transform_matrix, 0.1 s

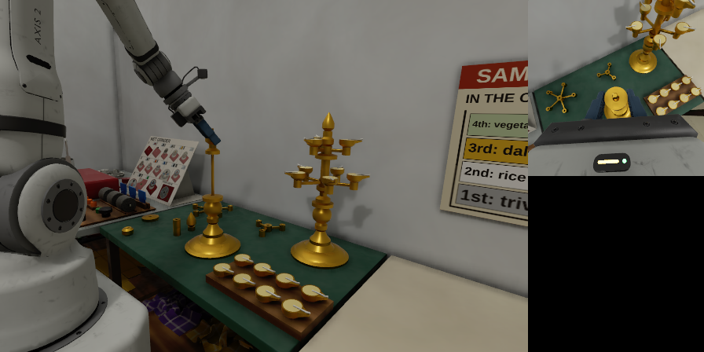R 503 137 312, 57 -30 -76, -47 -88 0, 39. Camera -26 -438 369, 78 59 -20, 61 -79 3
matrix: 0.675 -0.467 0.570 0.503 -0.358 -0.884 -0.300 0.137 0.645 -0.001 -0.765 0.312; gripper: 0.039

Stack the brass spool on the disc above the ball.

matrix: 0.677 -0.467 0.569 0.502 -0.358 -0.884 -0.299 0.137 0.643 -0.002 -0.766 0.259; gripper: 0.027
